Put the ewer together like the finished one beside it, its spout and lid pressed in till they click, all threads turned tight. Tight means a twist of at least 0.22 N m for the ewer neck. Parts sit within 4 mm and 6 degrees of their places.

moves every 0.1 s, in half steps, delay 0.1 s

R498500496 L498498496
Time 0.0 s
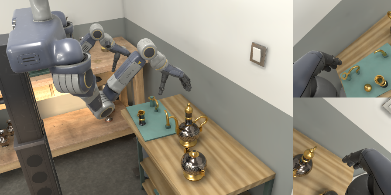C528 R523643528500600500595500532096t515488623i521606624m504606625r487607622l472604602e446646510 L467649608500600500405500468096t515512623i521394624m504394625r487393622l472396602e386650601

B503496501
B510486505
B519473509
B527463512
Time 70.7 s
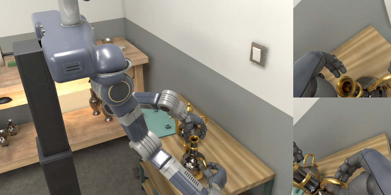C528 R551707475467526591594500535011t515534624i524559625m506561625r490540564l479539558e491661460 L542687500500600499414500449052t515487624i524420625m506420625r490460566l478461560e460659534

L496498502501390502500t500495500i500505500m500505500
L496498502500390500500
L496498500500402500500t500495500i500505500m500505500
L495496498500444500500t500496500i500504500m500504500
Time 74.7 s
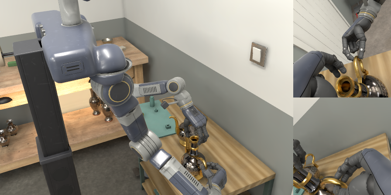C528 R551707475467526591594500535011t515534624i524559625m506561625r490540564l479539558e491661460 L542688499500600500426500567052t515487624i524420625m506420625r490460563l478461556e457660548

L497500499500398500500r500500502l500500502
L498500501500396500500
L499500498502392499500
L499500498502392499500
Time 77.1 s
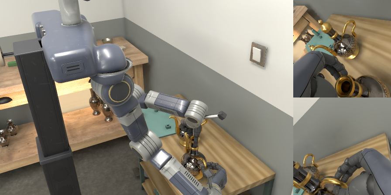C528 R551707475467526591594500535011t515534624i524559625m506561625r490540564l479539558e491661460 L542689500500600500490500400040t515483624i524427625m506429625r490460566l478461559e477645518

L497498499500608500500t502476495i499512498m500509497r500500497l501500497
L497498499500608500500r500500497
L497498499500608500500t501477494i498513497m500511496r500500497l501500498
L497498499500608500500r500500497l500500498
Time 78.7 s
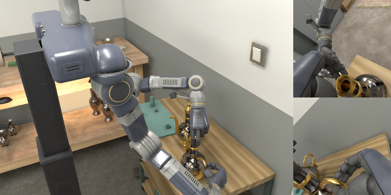C528 R551707475467526591594500535011t515534624i524559625m506561625r490540564l479539558e491661460 L542689500500600500518499598035t515479624i524428625m505430625r490458556l478458551e480645552

L495494502500530500500t500501500i500499500m500499500r501501501l500501501
L495492502t500502500i500498500m500498500
L496492502t500502500i500497500m500497500
L496494502t500503500i500496500m500497500
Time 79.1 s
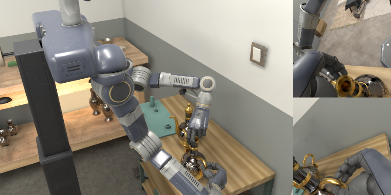C528 R551707475467526591594500535011t515534624i524559625m506561625r490540564l479539558e491661460 L542689500501600500548500588039t515481624i524426625m505427625r491459557l478459551e487638548

Lt500506500i500494500m500493500r500501502l500500501
Lt500505500m501494500r499499504l500500503
Lt500503500r499501505l501501503
Ll501502505
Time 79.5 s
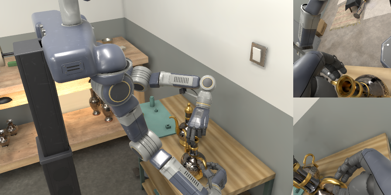C528 R551707475467526591594500535011t515534624i524559625m506561625r490540564l479539558e491661460 L542688500501600500548500588051t515486624i524420625m506421625r491459559l478459553e488638548

Lr500500502l501501504
L496498500r500500502l501501504
Lr500500502l500500502
Lr500500502
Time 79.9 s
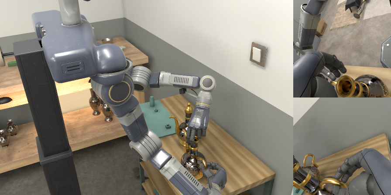C528 R551707475467526591594500535011t515534624i524559625m506561625r490540564l479539558e491661460 L542688500501600500548500588052t515487624i524420625m506420625r490460563l479461558e488638548

Lr500500502
hold
hold
L497500499501484502500
L496500500501468502500
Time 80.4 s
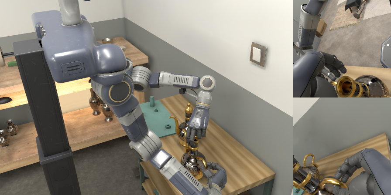C528 R551707475467526591594500535011t515534624i524559625m506561625r490540564l479539558e491661460 L542688499500600500547500588053t515487624i524420625m506420625r490460566l478461559e488638548

L496498502500448500500
L496498502500430500500
L496500502500412500500
L498500501499400498500
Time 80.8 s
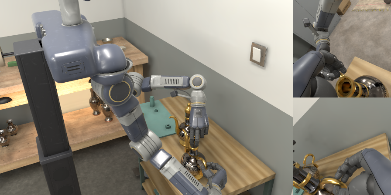C528 R551707475467526591594500535011t515534624i524559625m506561625r490540564l479539558e491661460 L542688500499600501504499600053t515487624i524420625m506420625r490460566l478461559e479646552

L498498501499394498500
L498496501500392500500
L497498499500394500500
L499498498502396499500
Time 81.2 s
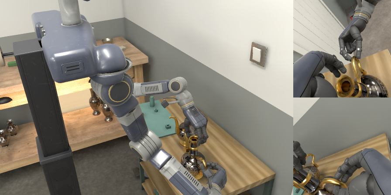C528 R551707475467526591594500535011t515534624i524559625m506561625r490540564l479539558e491661460 L542688500499600500431499572053t515487624i524420625m506420625r490460566l478461559e461658551

L499498498502398499500
L497500499502398499500
L497500499502396499500
L500500500502392499500
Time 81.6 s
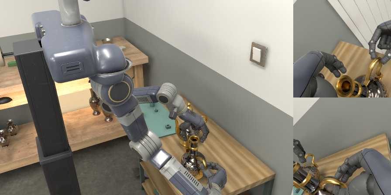C528 R551707475467526591594500535011t515534624i524559625m506561625r490540564l479539558e491661460 L542688500499600500400499503053t515487624i524420625m506420625r490460566l478461559e454662544

L500498500502392499500
L497498499501392502500
L497498499501390502500
L497498499503390501500t500497500i500503500m500502500
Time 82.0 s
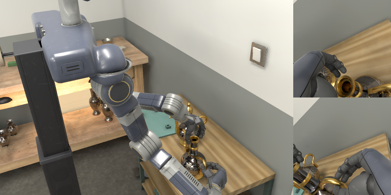C528 R551707475467526591594500535011t515534624i524559625m506561625r490540564l479539558e491661460 L542688500500600499430499429053t515487624i524420625m506420625r490460566l478461559e464657534

L496498500503392501500t500495500i500505500m500505500
L496496500500396500500t500495500i500505500
L496496500500430500500t500496500i500505500m500505500
L496498500500472500500t500496500i500505500m500504500
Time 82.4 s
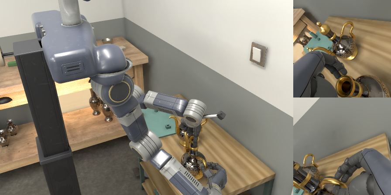C528 R551707475467526591594500535011t515534624i524559625m506561625r490540564l479539558e491661460 L542688500500600500500500400043t515483624i524424625m506424625r490460566l478461559e477645518

Lt500496500i500505500m500504500
Lt500496500i499500500m500499500
Lt501489498i499506499m500505499r500500499
Lt502474493i498514497m500512496r500500497l501500498
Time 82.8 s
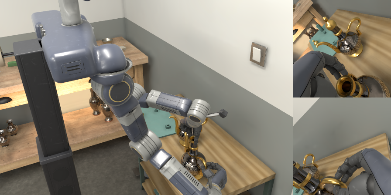C528 R551707475467526591594500535011t515534624i524559625m506561625r490540564l479539558e491661460 L542688500500600500506500400039t515480625i524427626m506426625r490460566l478461559e479642516

L496502502t504461485i498522494m499520493
L496506502500502500500t504461484i497521493m499520492r500500497l501499497
L496506502500518500500t504460484i497523493m499521492r500500497
L496506502500540500500r500500497l500500498
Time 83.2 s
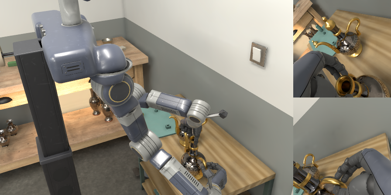C528 R551707475467526591594500535011t515534624i524559625m506561625r490540564l479539558e491661460 L542688500500600500504500400034t516477624i524429625m506428625r490460562l479460556e479642516

L496506502500550500500r500500497l500500498e477534538
L496506502500554500500l500500498
L496506502499556503500r500499497l500499498
L496506502499556503500
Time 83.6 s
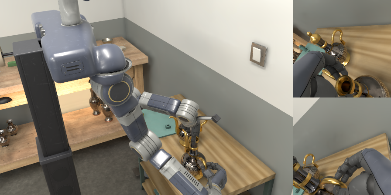C528 R551707475467526591594500535011t515534624i524559625m506561625r490540564l479539558e491661460 L542688500500600500467500406034t516477624i525429625m506428625r490460559l479460554e474649522

L496506502500556500500l500499498
L496506502500556500500
L496506502500558500500r500499499
L496506502500558500500
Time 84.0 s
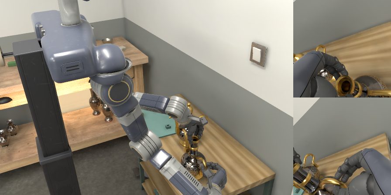C528 R551707475467526591594500535011t515534624i524559625m506561625r490540564l479539558e491661460 L542688500499600500432499427034t516477624i525429625m506428625r490459557l478459552e468655531

L498506501500556500500
L498506501500556500500t503460483r499499499l500499499
L496506502500558500500
L496506500500558500500
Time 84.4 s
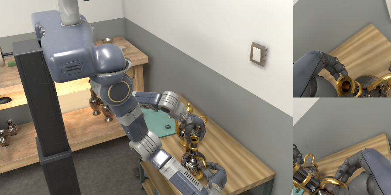C528 R551707475467526591594500535011t515534624i524559625m506561625r490540564l479539558e491661460 L542688500499600500408499462033t517477624i525429625m505429625r490458556l478458551e461659538

L497506499500558500500
L497506499500556500500t497461484m501519493r500499500
L497504497500540500500
Rt500499500i500503501r500500502l500500502
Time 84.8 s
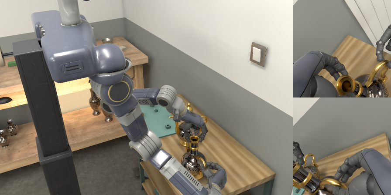C528 R551707475466526591594500535012t515533625i524559625m506561625r490540564l479539558e491661460 L542688500500600500400500500033t520477624i524429625m505429624r490457556l478458551e455661543

hold
Rm500501500 Lt495461484
Rt500500499
Rt500501499 Lt497468489i497518495m500515495
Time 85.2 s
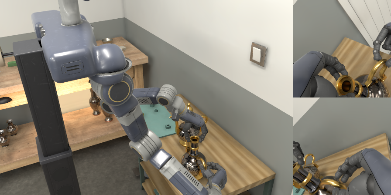C528 R551707475467526591594500535016t515531625i524561626m506562625r490540566l479539559e491661460 L542688500500600501400500503033t520477624i524429625m506429625r490457556l478458551e455662543

Lt498487497i499507498m500506498
Lt500501500i500499500m500499500
Rt500502499 Lt500502500i501498500m500498500
Rt500503500 L496504500t500503500i500498500m500498500
Lt500504500i500497500m500497500
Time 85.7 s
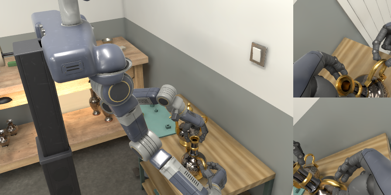C528 R551707475467526591594500535016t515530624i524561626m506562625r490540566l479539559e491661460 L542689500499600501400499504038t520479624i524426625m505427625r490457556l478458551e454662543

Lt498511500i499490500m501489500r500501502l500501501
Lt497510500i499490500m501488500r500502506l501503503
Lt497506500i500494500m501493500r500501504l501502506
Lt497502500i500499500m501500500r500503504l501501504
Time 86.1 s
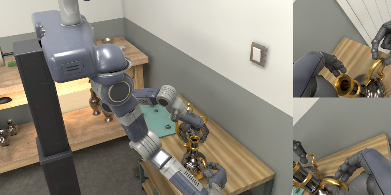C528 R551707475467526591594500535014t515532624i524561626m506562625r490540566l479539559e491661460 L542689500499600501400499504056t518488624i524418626m506417625r490458558l478459552e454662543

Rt500499500 Lm500502500r500502504
Ll500500502
hold
Lr500499502l500500502
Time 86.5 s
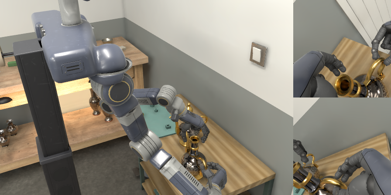C528 R551707475467526591594500535015t515532624i524561626m506562625r490540566l479539559e491661460 L542689500499600500400499504059t515490624i524416626m506416625r490461564l478460557e454662543

hold
Rt500497500i500504499m500503500 L498498501l500500501
Rt500493500i500508499m500507500 L498480501
Ri500507500 L496460502
L490448517l501501501
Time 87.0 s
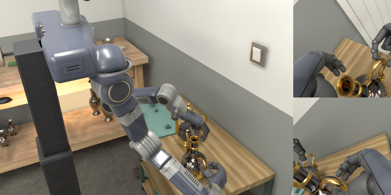C528 R551707475467526591594500535024t515527624i524567625m506567625r490540566l479539559e491661460 L542686500500600500400500504059t515490624i524416626m506416625r490460566l478460559e455662543

Rt500498500 L479448537t500496500i500503500m500503500
L467472565498500501500t500488500i500512500m500511500
L457500586t500488500m500512500
L452512595t500497500i500501500m500501500
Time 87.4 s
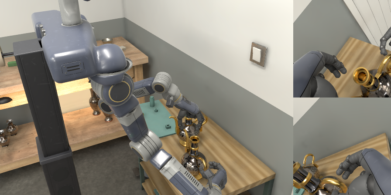C528 R551707475467526591594500535029t515525624i524569626m507569625r490540566l479539559e491661460 L537679510499600500400499504045t515483624i524424626m506423625r490460566l479461560e452662545

L453514597t501485497i499507498m500507498r500500498l500499498
L453514597t500497500i500503500m500503500r500500501l500499500
L454514594t499500500i500502500m500501500r500500501l500500501
L453514593t501487497i499508499m500507499r500500499l500500499
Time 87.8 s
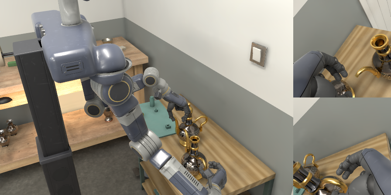C528 R551707475467526591594500535030t515524624i524569626m507569625r490540566l479539559e491661460 L527682532500600499400500504029t516474624i524430625m506429625r490460566l479460559e435666544

L454514594t500502501i500501500m500501501r500499500l500501500
L454514594t501491498i500505499m500505499r500500499l500500499
L452514595t499508502i501496501m500497501r500500501l500500501
L452514595t499506501
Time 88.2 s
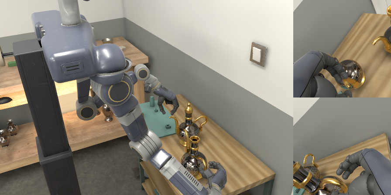C528 R551707475467526591594500535030t515524624i524569626m507569625r490540566l479539559e491661460 L517685552500600499400500504021t516469623i523434625m506433624r490460565l478461559e424666539

L454514594
L454516594
L454514594
L454514594
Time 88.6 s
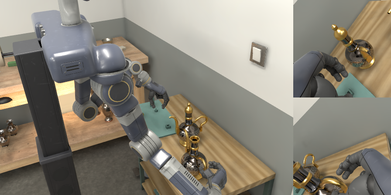C528 R551707475467526591594500535030t515524624i524569626m507569625r490540566l479539559e491661460 L507688573500600500400500504031t515476624i524430626m506430625r490460566l478461559e424665536

L454514594
L452514595500500500500
L454512594
L454512594
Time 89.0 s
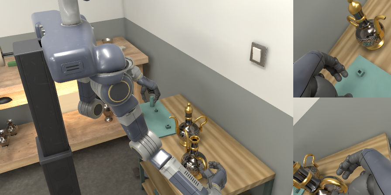C528 R551707475467526591594500535030t515524624i524569626m507569625r490540566l479539559e491661460 L497692594500600499400500504031t515476624i524430626m506430625r490460566l478461559e430666539

L454514594
L453518593
L456526589
L465550570
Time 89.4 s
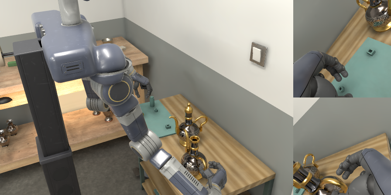C528 R551707475467526591594500535030t515524624i524569626m507569625r490540566l479539559e491661460 L487695615500600499400500504031t515476624i524430626m506430625r490460566l478461559e437665550

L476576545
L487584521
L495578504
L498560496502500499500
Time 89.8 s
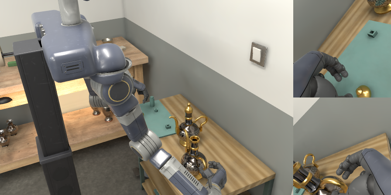C528 R551707475467526591594500535030t515524624i524569626m507569625r490540566l479539559e491661460 L483712624500600499400500505031t515476624i524430626m506430625r490460566l478461559e439663556

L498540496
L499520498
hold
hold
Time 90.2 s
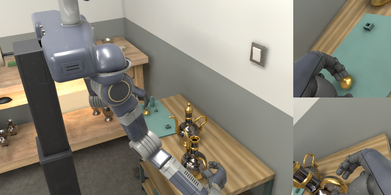C528 R551707475467526591594500535030t515524624i524569626m507569625r490540566l479539559e491661460 L483720624500600499400500505031t515476624i524430626m506430625r490460566l478461559e439664556

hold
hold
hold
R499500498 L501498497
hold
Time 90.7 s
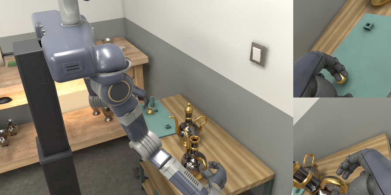C528 R551707475467526591594500535030t515524624i524569626m507569625r490540566l479539559e491661460 L483719624500600499400500505031t515476624i524430626m506430625r490460566l478461559e439664556

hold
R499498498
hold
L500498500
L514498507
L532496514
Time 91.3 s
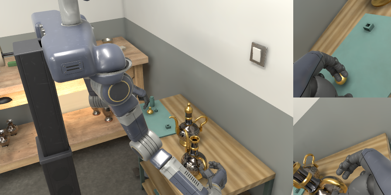C528 R551707475467526591594500535030t515524624i524569626m507569625r490540566l479539559e491661459 L483719624500600499400500505031t515476624i524430626m506430625r490460566l478461559e439664556

L552492523
L563494529e521484543
L547512523
L523532512
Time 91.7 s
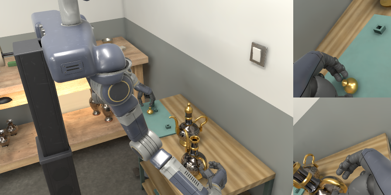C528 R551707475467526591594500535030t515524624i524569626m507569625r490540566l479539559e491661459 L494719629500600499400500505031t515476624i524430626m506430625r490460566l478461559e443661563

L508536503502500499500
L500530500
L499518498
L499506498
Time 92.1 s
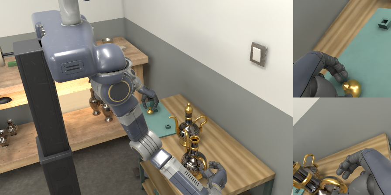C528 R551707475467526591594500535030t515524624i524569626m507569625r490540566l479539559e491661459 L497726631500600500400500505031t515476624i524430626m506430625r490460566l478461559e445660566

hold
Lt500496500i500504500m500503500
Lt500487500i500513500m500512500
Lm500512500
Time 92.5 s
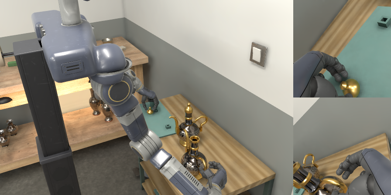C528 R551707475467526591594500535030t515524624i524569626m507569625r490540566l479539559e491661459 L498727631500600500400500504030t515476624i524431626m506430625r490460566l478461559e445660566

Lt500497499i499502499m500501499
Lt501493497i499503498m500502498r500500498l501500499
Lt502487495i499506497m500504497r500500497l501500497
Lt502484495i499509498m500508498r500500497
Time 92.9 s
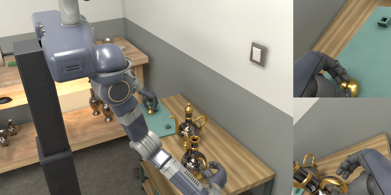C528 R551707475467526591594500535030t515524624i524569626m507569625r490540566l479539559e491661459 L497727631500600500400500505012t515466624i523440625m506438624r490460566l479461559e445660566

Lm500507498r500500497l501500497
Lr500500497
Li498508497r500500497l500500498
Lr500500497l500500498
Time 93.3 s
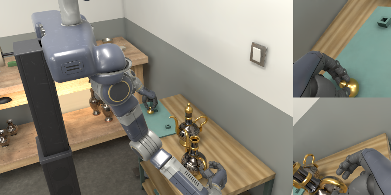C528 R551707475467526591594500535030t515524624i524569626m507569625r490540566l479539559e491661459 L497727631500600500400500505008t515463623i524441625m506440625r490460562l479461556e445660566

L497496499l500500498
L497484499r500499497l500499498
L499466498
L499444498
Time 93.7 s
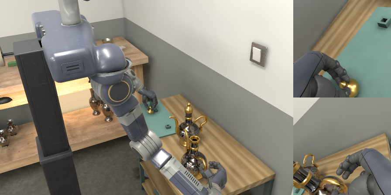C528 R551707475467526591594500535030t515524624i524569626m507569625r490540566l479539559e491661459 L497726631500600500400500505008t515463623i524441625m506440625r490460558l479460553e445660566

L499426498r499499499l500499499
L500408496
L502400490
L510404472r500498499l500499499
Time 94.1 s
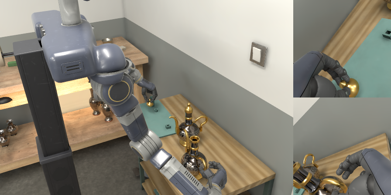C528 R551707475467526591594500535030t515524624i524569626m507569625r490540566l479539559e491661459 L497710630500600500400500504008t515463623i524441625m506440625r490459557l478459552e444660564

L515412450
L523434427
L529456411
L531472401499500498500
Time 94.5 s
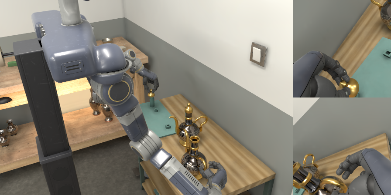C528 R551707475467526591594500535030t515524624i524569626m507569625r490540566l479539559e491661459 L501692620500600500400500504008t515463623i524441625m506440625r490457556l478458551e443662559

L533478401
L533480401
L531480401497500499500
L531480401
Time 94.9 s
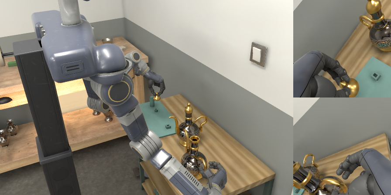C528 R551707475467526591594500535030t515524624i524569626m507569625r490540566l479539559e491661459 L508686599501600500400501504008t515463623i524441625m506440625r490457556l478458551e438665548

L531480401499500498500
L533480401
L533480401
L531480401499500498500
